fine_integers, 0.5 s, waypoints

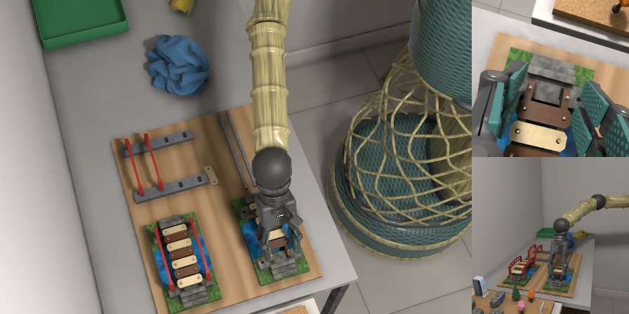R 569 541 888, -11 41 -90, 96 27 0, 57. Camera 710 1081 2299, -3 -48 -88, -100 3 2
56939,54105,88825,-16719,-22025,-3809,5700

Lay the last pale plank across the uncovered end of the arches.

56958,54113,88701,-16714,-22031,-3831,7200
